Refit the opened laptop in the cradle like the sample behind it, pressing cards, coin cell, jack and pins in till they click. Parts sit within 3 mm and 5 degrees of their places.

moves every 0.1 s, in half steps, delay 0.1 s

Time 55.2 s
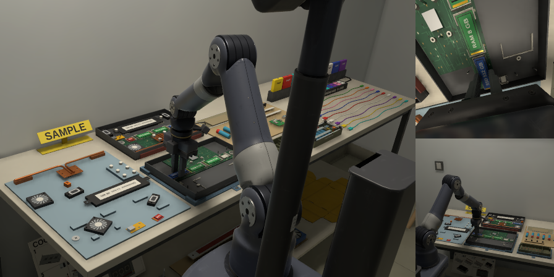C527 R496701578501600500571500429020e520584522

hold
hold
R500498498
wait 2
R502498500500500500510
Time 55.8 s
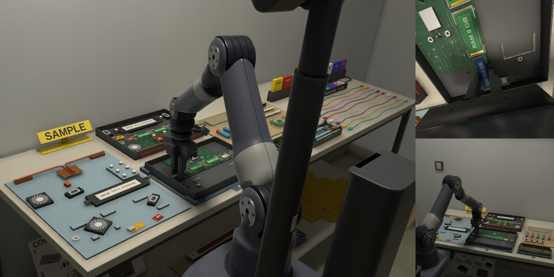C527 R496702578501600500571500429020e520584523

R502498500500500500506
hold
hold
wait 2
R500492498
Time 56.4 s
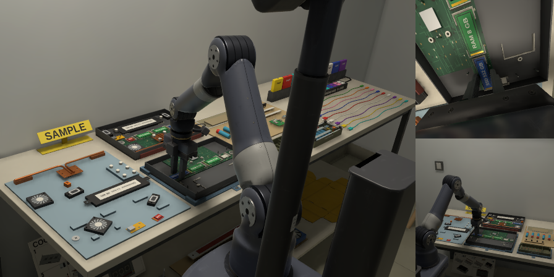C527 R496702578501600500571499429026e520584523

R500488498
R502490500
R504494502
hold
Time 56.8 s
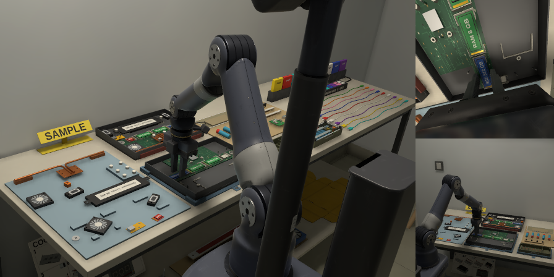C527 R496700578501600500571499429026e521584522

hold
R502500500500500502473
hold
hold
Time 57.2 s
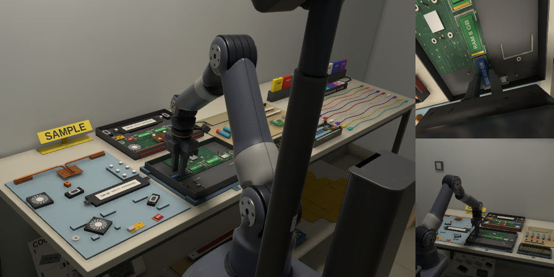C527 R496700578500600500571500429013e521584522

R500498498
hold
hold
hold
R502502498
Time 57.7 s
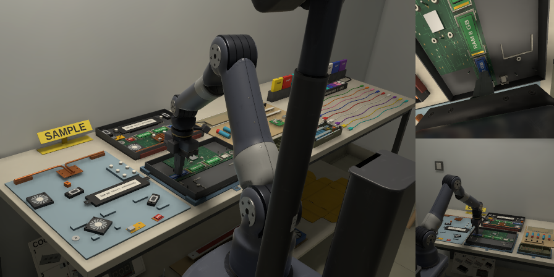C527 R496700578500600500571500429000e521583522

R502506498
R502512500
R500514500
R500518500
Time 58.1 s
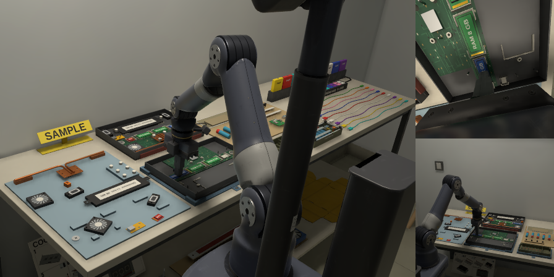C527 R496701578500600500571500429000e521584522

R502524500
R500528500
R500532500500500498500
hold
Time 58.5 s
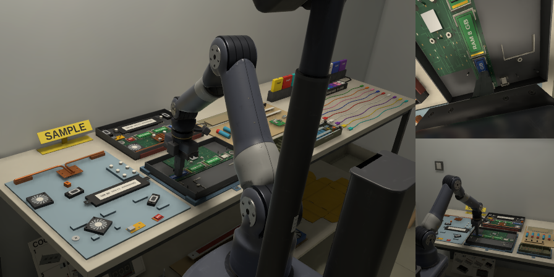C527 R496701578500600501571500429000e521584523

hold
R500522498
R500510498
R500484498
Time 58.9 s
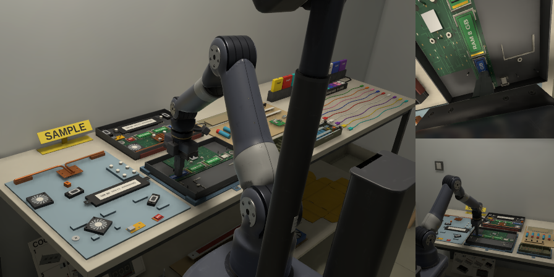C527 R496701578501600500571500429000e521584522

R500458496
R499436486
R496436470500498502510
R487454439500496502507
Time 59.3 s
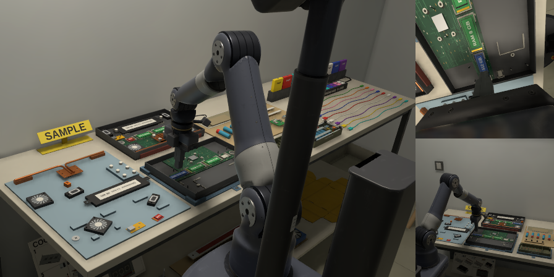C527 R495690575500600500571500430002e523578516

R481472407500494500512
R475486384500490498500
R473496376500488500518
R474500372498488500500
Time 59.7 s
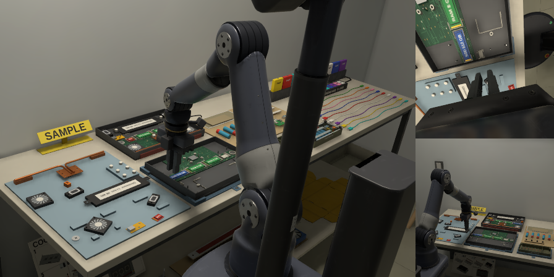C527 R489687548500600501576500436026e523570500

R477500375498488500511
R478508391500490500500
R481520411500494500500
R488530445
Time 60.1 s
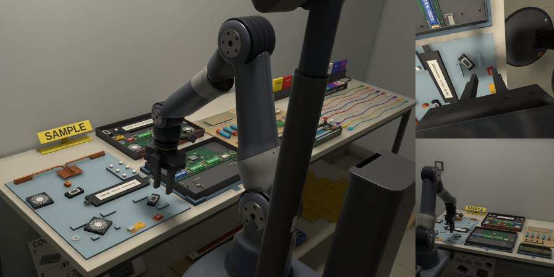C527 R485689528501600501580500440034e523566489

R496538474498498502500
R499536492
R500530498
R500522500
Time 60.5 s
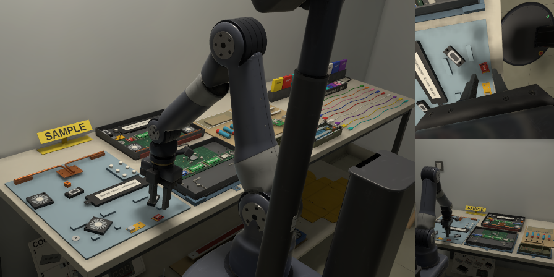C527 R484696524500600500581500441034e519568492

R502516500
R502508500
hold
hold
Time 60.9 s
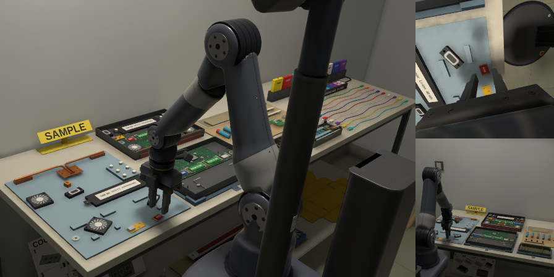C527 R484699524500600500581500441034e517569493

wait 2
R500506500
R500512502
R500520502
R502526500
R502524500
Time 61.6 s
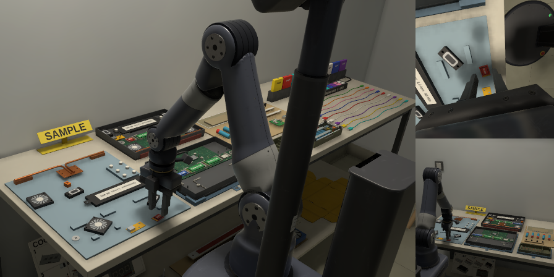C527 R483702525500600500581500441034e514571496

R502520500
R502512500
R502506500
hold
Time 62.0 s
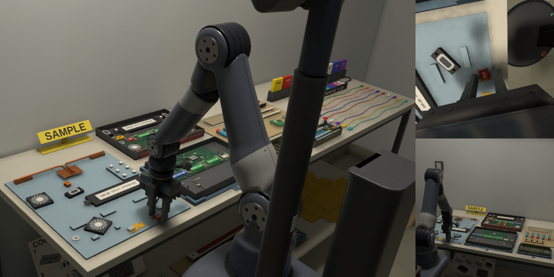C527 R484706525500600500581500441034e512572497

R502502500500500498479
hold
hold
hold
